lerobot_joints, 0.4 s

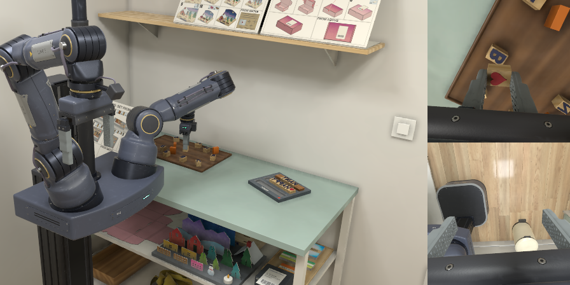R joints 12 6 3 65 -21 105 -15, 387 -402 501, 0 0 -100, 0 -100 0, 110. L joints 57 54 -77 96 72 65 54, -34 627 83, 0 0 -100, -40 92 0, 29. Torso joints 580. Base. Camera 1079 -1089 892, -46 81 -36, 86 51 5
{"right_j1.pos": 11.6, "right_j2.pos": 6.1, "right_j3.pos": 2.6, "right_j4.pos": 64.8, "right_j5.pos": -20.8, "right_j6.pos": 104.8, "right_j7.pos": -15.2, "right_grip.pos": 100, "left_j1.pos": 56.7, "left_j2.pos": 53.9, "left_j3.pos": -76.8, "left_j4.pos": 96.0, "left_j5.pos": 72.1, "left_j6.pos": 64.6, "left_j7.pos": 53.6, "left_grip.pos": 26, "t1.pos": 580.2, "forward.pos": 0.0, "left.pos": 0.0, "turn_left.pos": 0.0}

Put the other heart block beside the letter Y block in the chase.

{"right_j1.pos": 11.6, "right_j2.pos": 6.2, "right_j3.pos": 2.6, "right_j4.pos": 64.5, "right_j5.pos": -20.8, "right_j6.pos": 105.1, "right_j7.pos": -15.2, "right_grip.pos": 100, "left_j1.pos": 45.2, "left_j2.pos": 51.0, "left_j3.pos": -74.7, "left_j4.pos": 96.6, "left_j5.pos": 66.4, "left_j6.pos": 59.4, "left_j7.pos": 20.2, "left_grip.pos": 19, "t1.pos": 579.0, "forward.pos": 0.1, "left.pos": 0.0, "turn_left.pos": 0.0}
